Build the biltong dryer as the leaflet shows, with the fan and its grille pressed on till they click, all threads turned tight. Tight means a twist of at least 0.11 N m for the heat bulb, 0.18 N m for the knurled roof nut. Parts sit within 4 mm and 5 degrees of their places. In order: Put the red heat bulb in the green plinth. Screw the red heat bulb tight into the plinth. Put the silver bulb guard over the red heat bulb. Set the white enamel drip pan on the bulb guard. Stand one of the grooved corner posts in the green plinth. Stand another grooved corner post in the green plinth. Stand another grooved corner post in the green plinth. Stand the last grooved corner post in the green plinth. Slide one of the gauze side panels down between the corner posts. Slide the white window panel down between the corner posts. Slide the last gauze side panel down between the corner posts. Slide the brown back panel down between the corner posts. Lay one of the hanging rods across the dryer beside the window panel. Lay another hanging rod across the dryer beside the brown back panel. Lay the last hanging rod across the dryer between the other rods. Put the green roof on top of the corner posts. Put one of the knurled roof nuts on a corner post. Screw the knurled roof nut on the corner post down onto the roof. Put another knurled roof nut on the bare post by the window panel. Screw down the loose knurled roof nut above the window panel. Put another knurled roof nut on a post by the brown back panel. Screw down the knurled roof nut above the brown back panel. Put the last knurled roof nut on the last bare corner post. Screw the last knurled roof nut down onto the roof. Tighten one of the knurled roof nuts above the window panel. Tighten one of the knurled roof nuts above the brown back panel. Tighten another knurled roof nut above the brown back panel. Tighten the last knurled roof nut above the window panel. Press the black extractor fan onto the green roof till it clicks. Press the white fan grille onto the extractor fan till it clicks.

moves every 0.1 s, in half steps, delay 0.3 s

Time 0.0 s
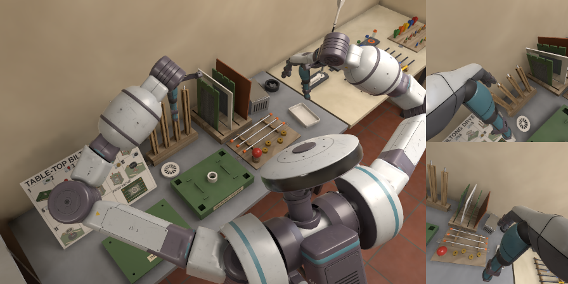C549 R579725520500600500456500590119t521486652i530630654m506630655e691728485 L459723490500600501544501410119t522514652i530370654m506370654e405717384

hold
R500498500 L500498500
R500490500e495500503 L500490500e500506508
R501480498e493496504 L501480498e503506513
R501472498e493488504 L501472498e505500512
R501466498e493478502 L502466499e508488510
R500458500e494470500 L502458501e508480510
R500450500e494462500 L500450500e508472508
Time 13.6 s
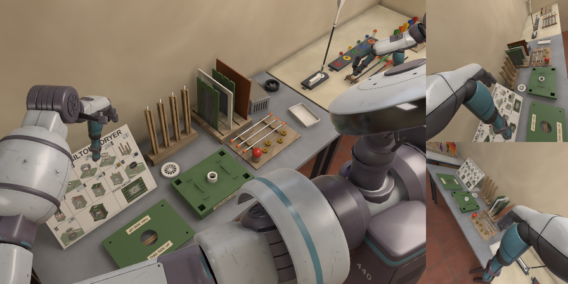C549 R644703507500600500405500533119t521486652i530630654m506630654e734633412 L423689418500600500486500401119t522514652i530370654m506370654e417653281

L470544441498514499500
L481526462500508500500
L490508483500504500500
hold
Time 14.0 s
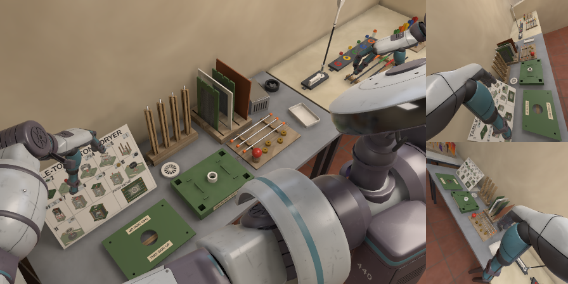C549 R645703507500600500405500533119t521486652i530630654m506630654e735633412 L413700398500600500471500404119t522514652i530370654m506370654e426638265

hold
hold
hold
B501499501
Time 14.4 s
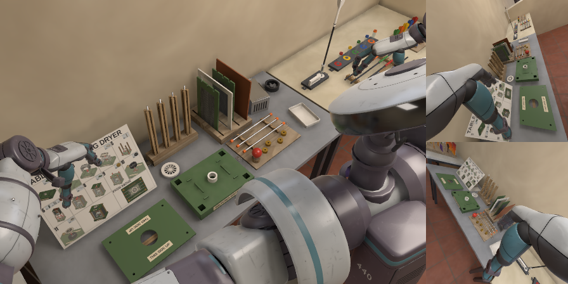C549 R644703507500600500405500533119t521486652i530630654m506630654e734633412 L411703393500600501467501405119t522514652i530370654m506370654e429636262

B502496502
B504491505
B507486508
B510481511
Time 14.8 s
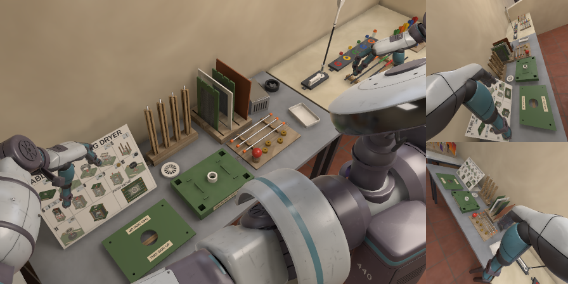C549 R644703508500600500405500532119t521486652i530630654m506630654e734633412 L411703393500600500468500405119t522514652i530370654m506370654e429636262

B513477513
B515473515
B516470518
B518467520
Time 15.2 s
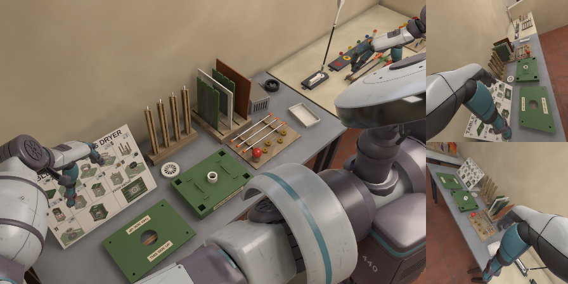C549 R644703514500600500405500530119t521486652i530630654m506630654e736633419 L413703394500600500470501405119t522514652i530370654m506370654e434636264

B519465521
B520463521
B521461522
B522460523
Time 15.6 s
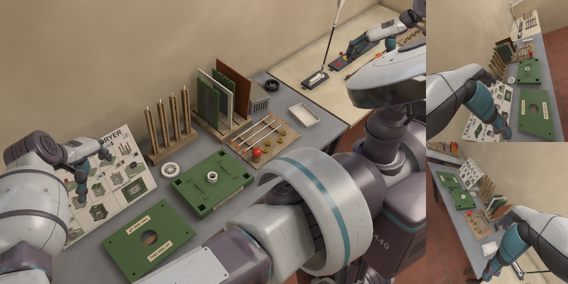C549 R644703529500600500403500525119t521486652i530630654m506630654e740633438 L419703398500600500475500403119t522514652i530370654m506370654e446636268

B522460524
B522460524
B521461523
B520463521
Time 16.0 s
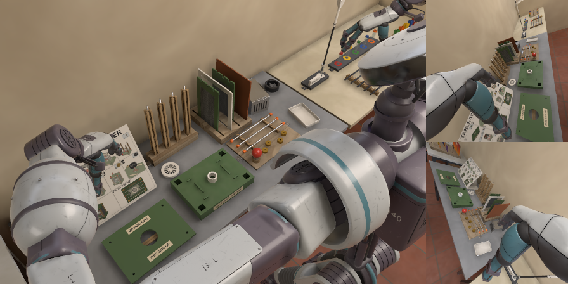C549 R643703548500600500402500519119t521486652i530630654m506630654e745633463 L427703403500600500481500402119t522514652i530370654m506370654e461636275

B519466520
B517468519
B516471517
B514475515
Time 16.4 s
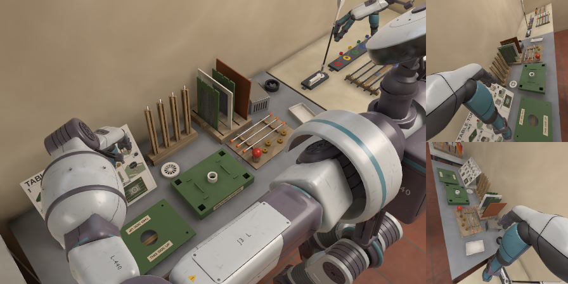C549 R640703567500600500401500513119t521486652i530630654m506630654e747633488 L434703408500600500487500401119t522514652i530370654m506370654e476636282

B511479512
B508483510
B506488507
B504493504
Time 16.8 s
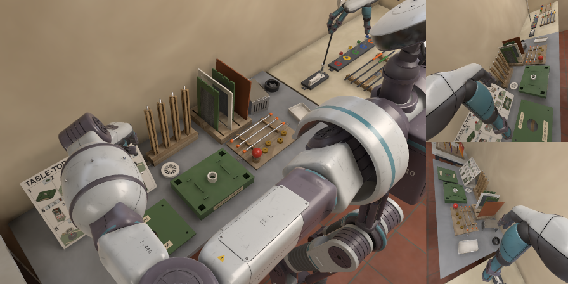C549 R637703580500600500400500508119t521486652i530630654m506630654e748633508 L439703412500600500492500400119t522514652i530370654m506370654e487636288

hold
hold
hold
hold
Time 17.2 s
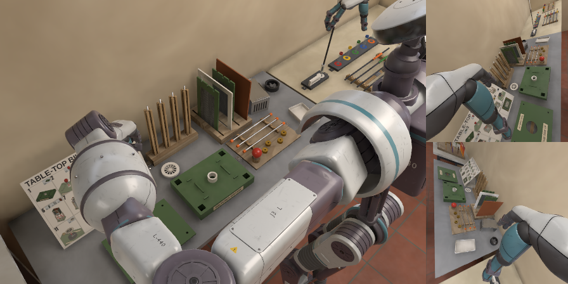C549 R636703585500600500400500506119t521486652i530630654m506630654e748633516 L441703413500600500494500400119t522514652i530370654m506370654e492636291

hold
hold
hold
hold
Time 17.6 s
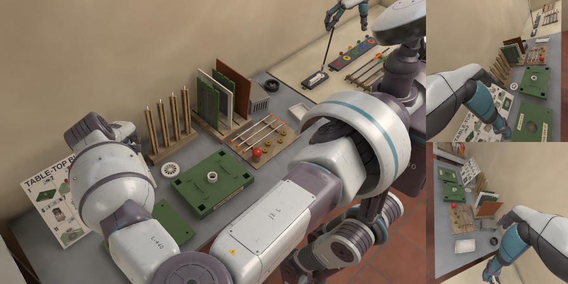C549 R635703585500600500400500506119t521486652i530630654m506630654e748633516 L440703413500600500494500400119t522514652i530370654m506370654e492636291

hold
hold
Ri498500500m500488500
Ri495500500m500459491
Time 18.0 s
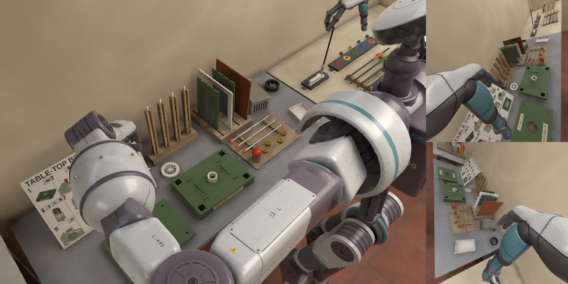C549 R636703585500600500400500506119t521486652i530630654m506630654e748633516 L440703413500600500494500400119t522514652i530370654m506370654e492636291

Ri493500499m501434465
Ri494500499m502442445
Rm500470454
Rm500492475
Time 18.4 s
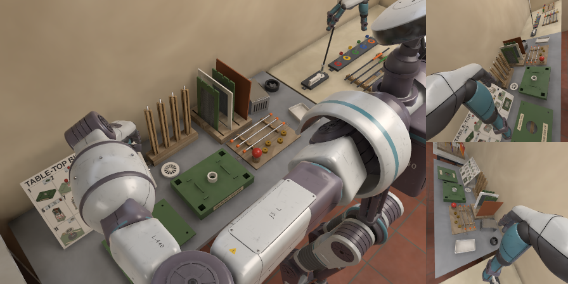C549 R636703585500600500400500506109t521486652i526629653m506601650e748633516 L440703413500600500494500400119t522514652i530370654m506370654e492636291

Rm501497490
hold
Rm501498497
hold
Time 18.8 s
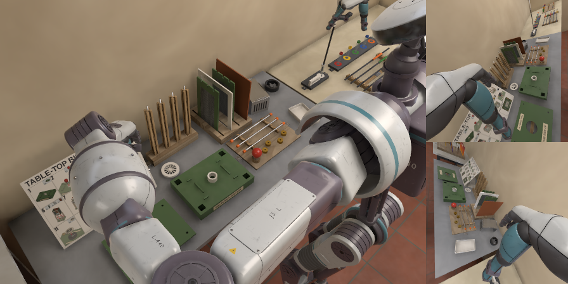C549 R636703585500600500400500506087t522486652i522629653m508557597e748633516 L440703413500600500494500400119t522514652i530370654m506370654e492636291

hold
R490510491t500502501i500490502
R477522477t500506501i500487502
R459540460t500509501i500486501
R442552446t500511501i500489500
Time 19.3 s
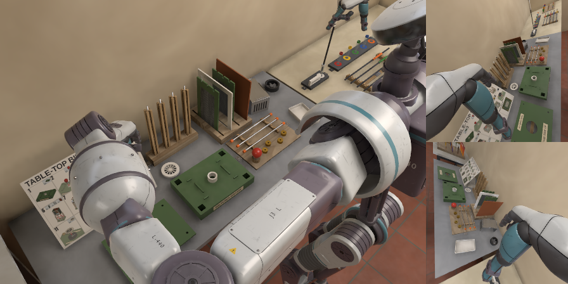C549 R636703585500600500400500506086t522486652i522629653m509554593e748633516 L440703413500600500494500400119t522514652i530370654m506370654e492636291

R427568431t500511501i500489500
R417576423i500489500
R414580418t500504498i500493500
R412580417t500506499i500495500
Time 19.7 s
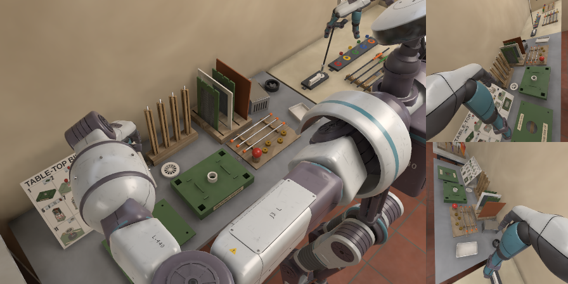C549 R628710578500600500400500507069t522495654i522613654m509554593e746635519 L440703413500600500494500400119t522514652i530370654m506370654e492636291

R414580418t500509499
R413580420t500510500
R413580420t500506500
R412580417502500501500t500501500
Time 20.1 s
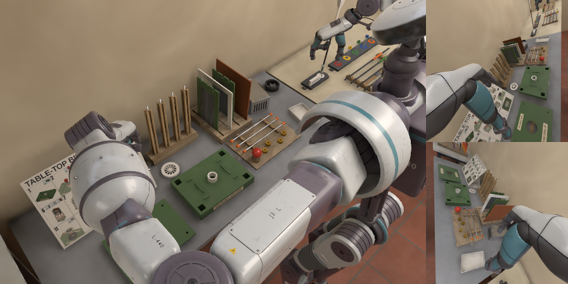C549 R611726562500600500400500506054t522504653i522603654m509554593e741645528 L440703413500600500494500400119t522514652i530370654m506370654e492636292

R412580417t500507500i500492500m500500498
R412580419t500501500i499500500m500500499
R413580420t500505500i500497500e419632524
R414580418t500499500i500504500m500500501e414630515
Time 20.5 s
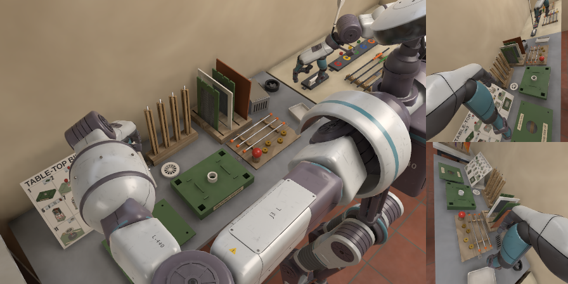C549 R593743545500600500400500506045t522512653i522601654m509554593e731668538 L440703413500600500494500400119t522514652i530370654m506370654e492636292

R414580418i500502500
R414580418
R414582418
R413580420
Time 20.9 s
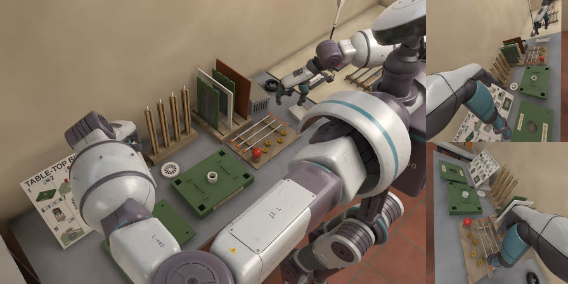C549 R576759528500600500400500506040t522516653i522598654m509554592e715695543 L440703413500600500494500400119t522514652i530370654m506370654e492636292

R422574426
R432564435
R451546452
R469532467
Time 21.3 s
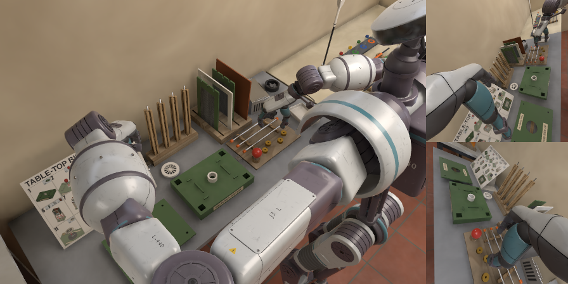C549 R558775512500600500400500506042t522515653i521600654m509554593e695721539 L440703413500600500494500400119t522514652i530370654m506370654e492636292

R485514486
R497506497
hold
hold
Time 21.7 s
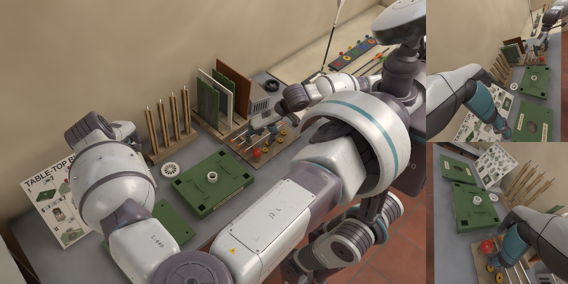C549 R547785501500600500400500506042t522515653i521600654m509554593e683735533 L440703413500600500494500400119t522514652i530370654m506370654e492636291

hold
R496514501
R494532500e494504498
R494552500500498500500e496510493
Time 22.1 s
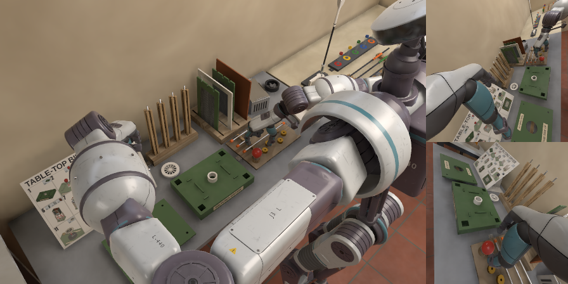C549 R546786501500600500400500506042t522515653i521600654m509554593e683735533 L440703413500600500494500400119t522514652i530370654m506370654e492636291

R496560501e499514487
R498554499
R502538501
R502520501
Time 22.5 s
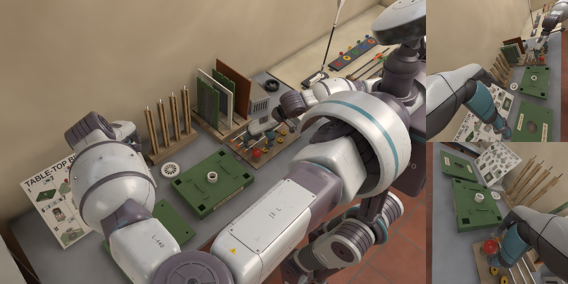C549 R545793501500600500400500506042t522515653i521600654m509554593e682736532 L440703413500600500494500400119t522514652i530370654m506370654e492636291

hold
hold
hold
Rt500504500i500496500
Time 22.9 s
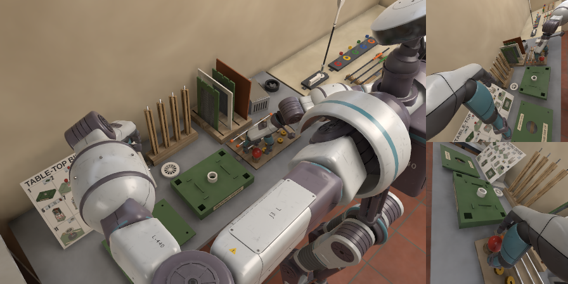C549 R545800501500600500400500506042t522515653i521600654m509554593e682739530 L440703413500600500494500400119t522514652i530370654m506370654e492636291

Rt500506500i500495500
Ri500495500
Rt500504500i500495500
Rt499503500i500495500
Rt500503500i501495500
Rt500503500i501495500
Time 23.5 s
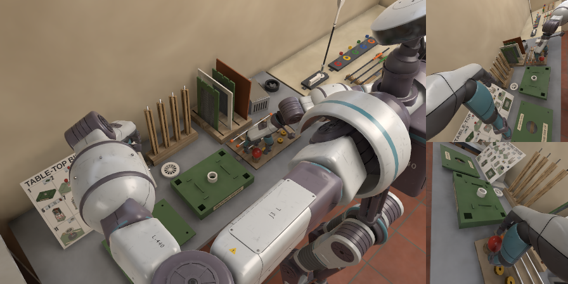C549 R545800501500600500400500506034t522520653i521595655m509554593e682739530 L440703413500600500494500400119t522514652i530370654m506370654e492636291

Rt500504500i500496500
Rt500504500i500496500
Rt500504500i500496500
Rt500504500i500496500
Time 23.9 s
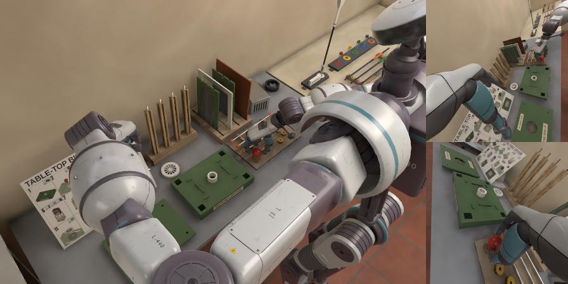C549 R545800501500600500400500506028t521524653i522589655m509554593e682739530 L440703413500600500494500400119t522514652i530370654m506370654e492636291

Rt500502500i500498500
Rt501506499i501494499m500500497
Rt501511498i502489498m500499496
hold
Rt501512498i502487497m500500496
Rm500500496
Rm500500496
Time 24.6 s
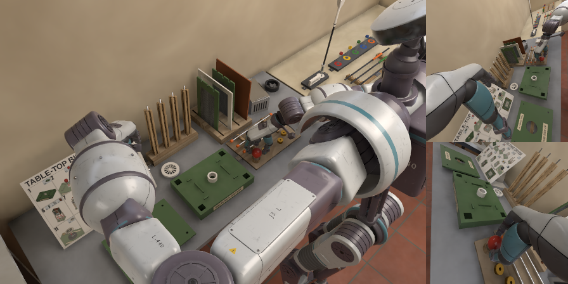C549 R545800501500600500400500506023t521527653i523586655m509554590e682739530 L440703413500600500494500400119t522514652i530370654m506370654e492636291

R500492500m500500496
R500480500
R499464502t501513498m500500496
R500454500
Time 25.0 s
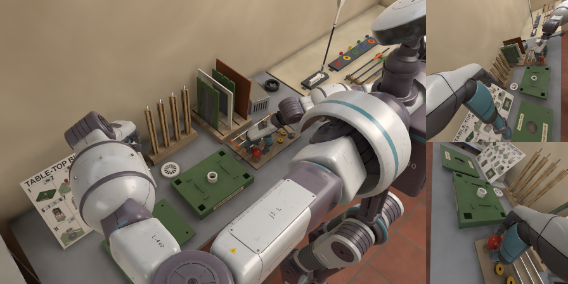C549 R545800501500600500400500506022t521527653i523586655m509554586e682739530 L440703413500600500494500400119t522514652i530370654m506370654e492636291

R495454497m500501497
R486462490
R468470479
R447476466i501488498m500501499
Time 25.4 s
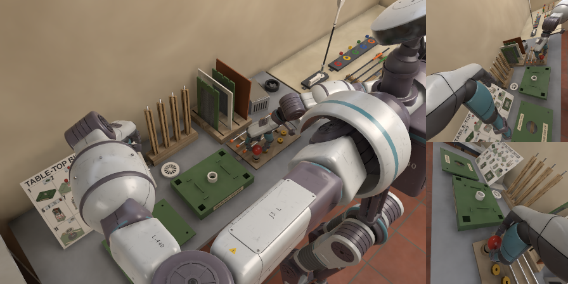C549 R545794501500600500400500506022t521527653i523586655m509554581e682737531 L440703413500600500494500400119t522514652i530370654m506370654e492636291

R424476449
R407474438e387540481
R398470432e374538475
R396470430e369532470
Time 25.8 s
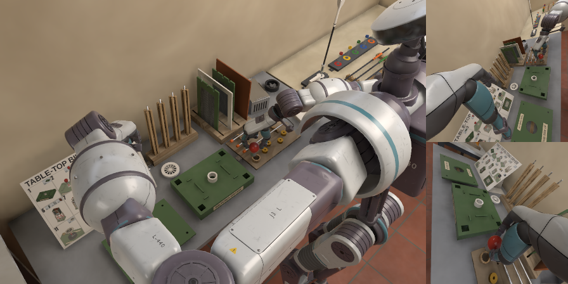C549 R539787497500600500400500506023t521527653i523586655m509555579e675740531 L440703413500600500494500400119t522514652i530370654m506370654e492636292

R398472430e373528465
R400470433e378520462
R412476440e392512463
R430480451
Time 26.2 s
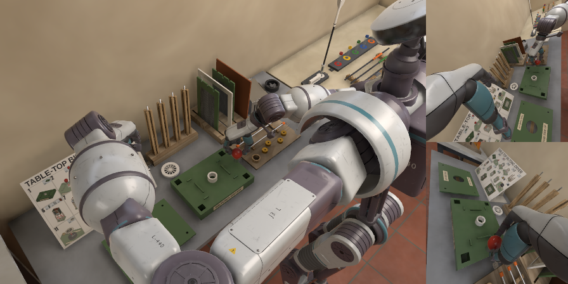C549 R520782484500600500400500506023t521528653i522586655m509556579e651747526 L440703413500600500494500400119t522514652i530370654m506370654e492636292

R453496467
R475514483
R491528494
R499534498
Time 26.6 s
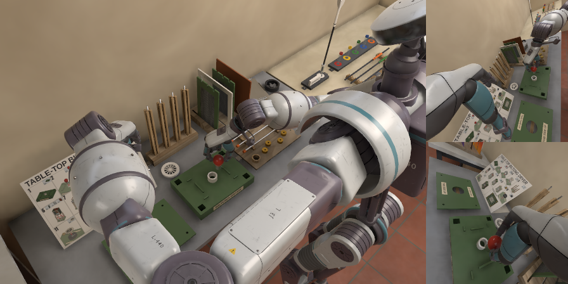C549 R502777471501600500400501506023t521528653i522586655m509556579e629750519 L440703413500600500494500400119t522514652i530370654m506370654e492636292

R500528500
R500516500
hold
R500500500
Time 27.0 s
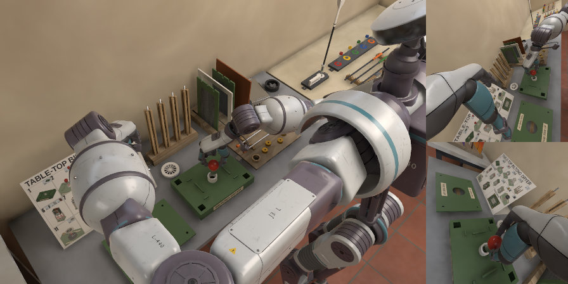C549 R498781469500600500400500506023t521528653i522586655m509556579e626752516 L440703413500600500494500400119t522514652i530370654m506370654e492636291

hold
hold
hold
R498504501
R494508500
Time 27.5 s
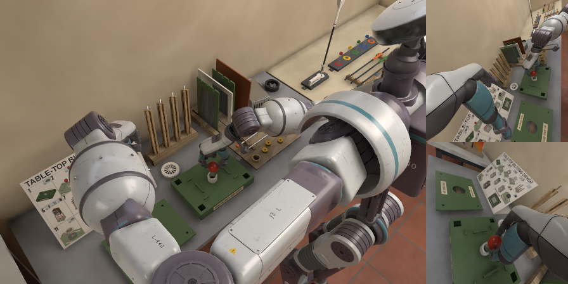C549 R498783469500600500400500506023t521528653i522586655m509556579e627752516 L440703413500600500494500400119t522514652i530370654m506370654e492636291

R494510500
R496508499
R498508499
R498508499
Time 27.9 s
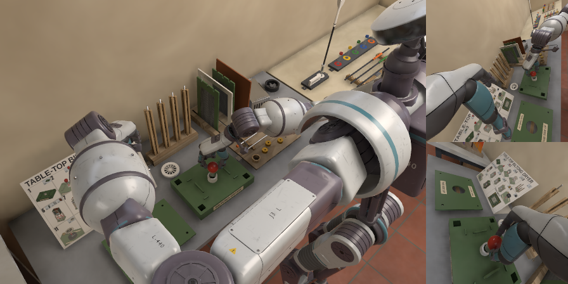C549 R498784469500600500400500506023t521528653i522586655m509556579e627753516 L440703413500600500494500400119t522514652i530370654m506370654e492636291

R498508499
R500510500
R500510500
R500510500
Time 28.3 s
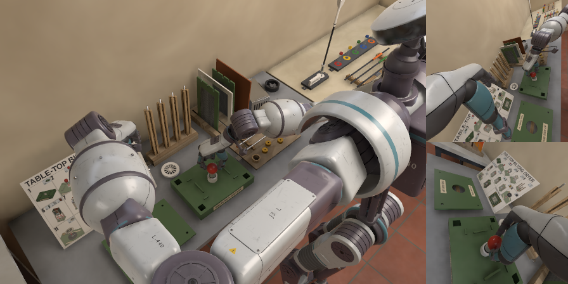C549 R497786469500600500400500506023t521528653i522586655m509556579e627753515 L440703413500600500494500400119t522514652i530370654m506370654e492636291

R500508500
R500508500
hold
hold
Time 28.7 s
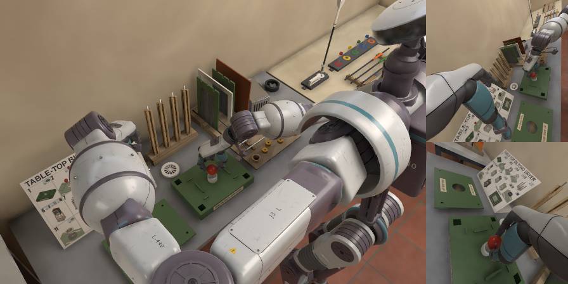C549 R497788469500600500400500506023t521528653i522586655m509556579e627753514 L440703413500600500494500400119t522514652i530370654m506370654e492636291

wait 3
R498502499
R498504499
R500506500
hold
R500504500500506500500
R498504499500530500500
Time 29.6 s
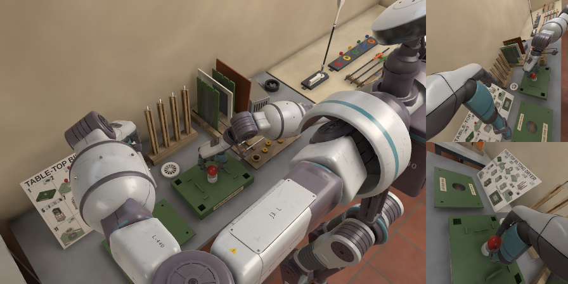C549 R497789469500600500400500506023t521527653i522585655m509556579e628754514 L440703413500600500494500400119t522514652i530370654m506370654e492636291

R498502499500556500500
R499502498502572499500
R499502498502576499500
R499504498502576499500
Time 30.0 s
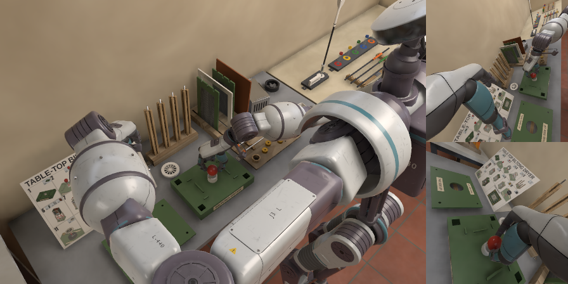C549 R497789469500600500401500513023t521527653i523585655m509556579e628755512 L440703413500600500494500400119t522514652i530370654m506370654e492636291

R499504498502576501500
R499502498504576499500t504513498
R499502498504570499500
R497502497502546499500
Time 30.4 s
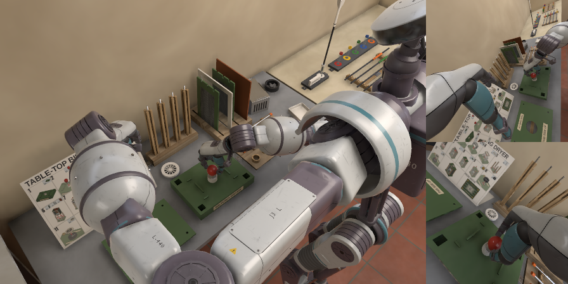C549 R497789469500600499420501559023t520527653i523585655m509556579e624764493 L440703413500600500494500400119t522514652i530370654m506370654e492636291

R497502497502520499500
Rt505513497i501489497
hold
hold
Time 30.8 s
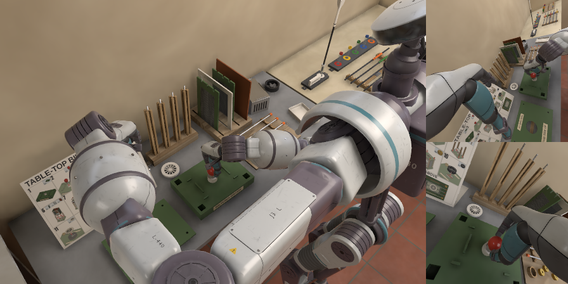C549 R497789469500600499453501588023t519527653i522585655m509556579e617768476 L440703413500600500494500400119t522514652i530370654m506370654e492636292

R498500499t502507499i500495499
Rt499500500i500500501
hold
Rt500499500i500501500
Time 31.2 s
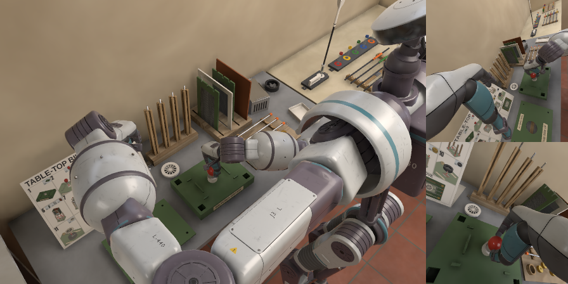C549 R498789470500600500455500589023t520527653i523585655m509556579e617768476 L441703413500600500494500400119t522514652i530370654m506370654e492636291

hold
Rt501499500i500501499
Rt501495500i500505499m500500501
Rt502494500i499507500m500499506
Rt501497500i499505500m500498509
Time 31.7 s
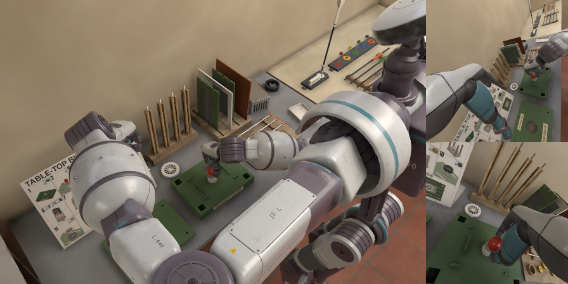C549 R497789470500600500455500589026t519525653i522587655m509556579e616767476 L440703413500600500494500400119t522514652i530370654m506370654e492636291

Rt501501500m500498509
R500498500m500500507
R501496498t501502500m500501505
R502492499
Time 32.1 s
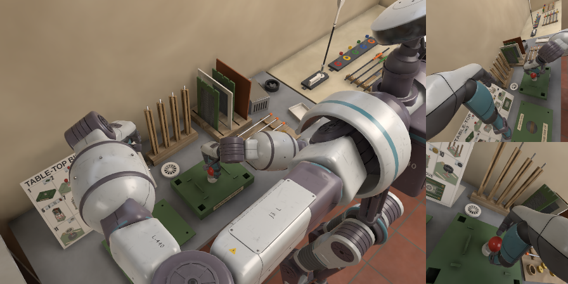C549 R497789469500600500455500589033t520520653i522593655m509554584e616767476 L440703413500600500494500400119t522514652i530370654m506370654e492636291

R502492501
R502492501m500500501
hold
hold
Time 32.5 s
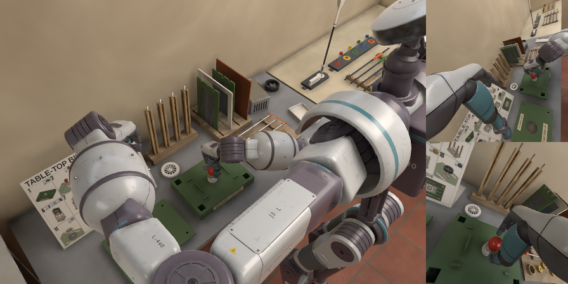C549 R497789469500600500455500589031t521522653i522593655m509554592e616767476 L440703413500600500494500400119t522514652i530370654m506370654e492636291

hold
Rt500503500i500497500
Rt500504500i500495500
Rt500504500i501495500
Rt500504500i501495500
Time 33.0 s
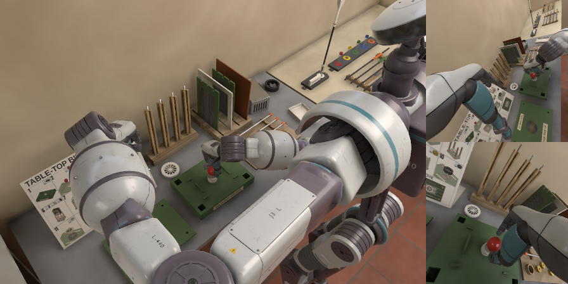C549 R498788469500600500455500589031t521522653i522593655m509554593e616767476 L440703413500600500494500400119t522514652i530370654m506370654e492636291

Rt500504500i501495500
Ri500495500
Rt500499500i500496500
Rt500502500i500498500
